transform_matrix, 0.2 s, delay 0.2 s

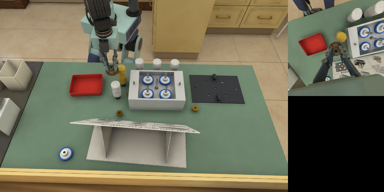R 331 211 188, 0 1 -100, -36 93 1, 23. Camera 838 583 858, -51 -22 -83, -39 92 0
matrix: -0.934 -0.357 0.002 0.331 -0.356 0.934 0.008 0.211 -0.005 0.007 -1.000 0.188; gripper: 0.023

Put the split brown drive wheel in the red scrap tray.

matrix: -0.935 -0.356 0.003 0.356 -0.356 0.935 0.000 0.116 -0.003 -0.001 -1.000 0.170; gripper: 0.000
